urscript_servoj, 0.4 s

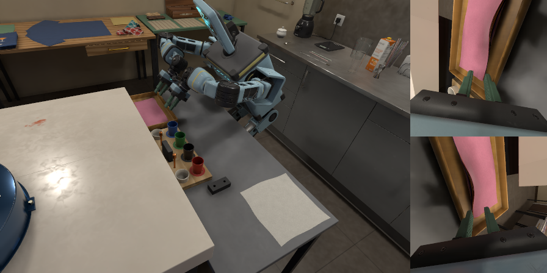R joints 136 34 -95 124 58 -86 1, 543 -106 872, 64 1 -77, 77 1 64, 26. L joints 142 24 -101 118 61 -84 8, 545 58 871, 64 1 -77, -77 0 -64, 26. Torso joints 262. Base. Camera 937 1092 1604, -40 -65 -65, -88 47 7
servoj([2.3733, 0.5929, -1.6516, 2.1638, 1.0037, -1.5073, 0.0236]) # right
rq_move(195) # right
servoj([2.4761, 0.4193, -1.7568, 2.0682, 1.0642, -1.4657, 0.1424]) # left
rq_move(196) # left
set_torso([0.262])
set_base([0.000, 0.000, 0.0000])

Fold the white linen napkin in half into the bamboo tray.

servoj([2.4065, 0.5548, -1.5737, 2.0960, 1.2445, -1.5559, -0.0384]) # right
rq_move(177) # right
servoj([2.5043, 0.4596, -1.6795, 2.0407, 1.2894, -1.4876, 0.0323]) # left
rq_move(176) # left
set_base([0.000, 0.000, 0.0001])
